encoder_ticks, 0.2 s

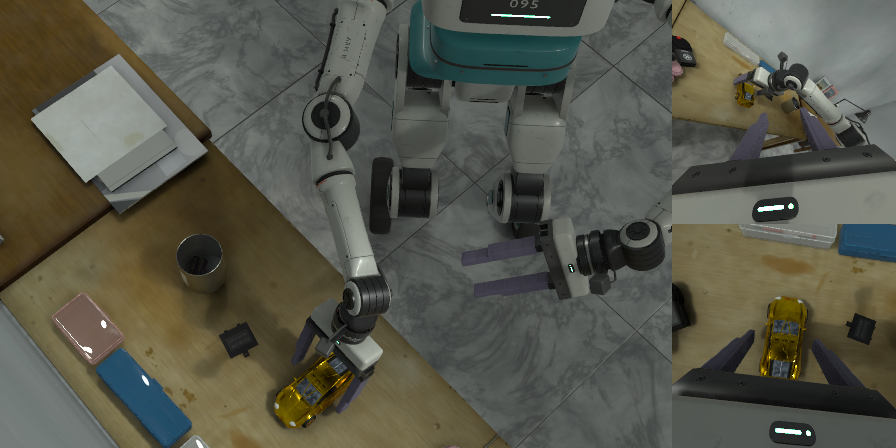R joints 74 17 -77 35 -127 73 68, 701 -312 40, 27 -28 -92, -71 -71 0, 108. L joints 91 26 -95 70 154 -45 173, 586 -68 282, 7 -92 -39, -40 -38 83, 60. Torso joints 316. Camera 1215 -263 1732, -44 -2 -90, -5 100 0
2894,2238,1168,2447,607,2876,2816,108,3085,2346,962,2841,3803,1535,4015,60,316

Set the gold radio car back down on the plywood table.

2922,2289,1170,2579,612,2958,2868,108,3085,2346,962,2841,3803,1536,4015,60,316
